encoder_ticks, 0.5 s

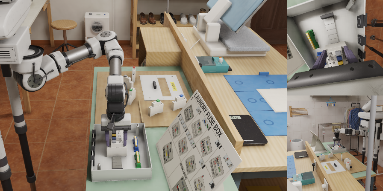R joints -33 103 92 125 81 80 -1, 582 -198 75, 1 0 -100, -100 0 -1, 55. Torso joints 651. Base. Camera 555 -1221 881, 11 86 -50, 99 -10 4
1676,3220,3099,3474,2975,2963,2031,55,651,0,0,2048

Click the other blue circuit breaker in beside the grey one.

1677,3219,3099,3474,2976,2961,2030,55,651,0,0,2048
